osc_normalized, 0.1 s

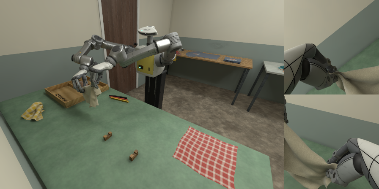R 824 -4 994, 15 44 -88, 98 8 20, 0, tips 18 47 132, 26 59 135, 6 58 134, -11 53 132. L 830 159 1087, 33 -3 -94, -94 9 -33, 0, tips 18 -48 133, 28 -57 136, 6 -46 133, -11 -52 132. Base. Camera 1196 766 1410, -70 -52 -50, -61 79 3

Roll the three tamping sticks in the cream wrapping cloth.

[0.053, -0.023, 0.018, -0.061, -0.023, -0.004, 1.00, 0.000, 0.000, -0.006, 0.000, 0.000, 0.000, 0.000, 0.000, 0.000, 0.000, 0.000, 0.000, 0.048, 0.001, -0.035, 0.000, 0.000, 0.000, 1.00, 0.000, 0.000, 0.000, 0.000, 0.000, 0.000, 0.000, 0.000, 0.000, 0.000, 0.000, 0.000, 0.000, 0.000, 0.000]
